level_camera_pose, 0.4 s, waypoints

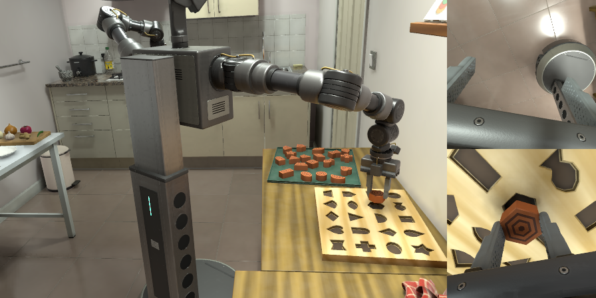R 486 583 1130, 0 100 -1, 77 0 -64, 43. L -351 337 2019, 0 100 0, 76 0 -65, 110. Base. Camera 1433, -2 34 94, 100 5 0
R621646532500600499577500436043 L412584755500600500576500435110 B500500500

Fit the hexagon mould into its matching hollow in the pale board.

R621651533500600500577500436033
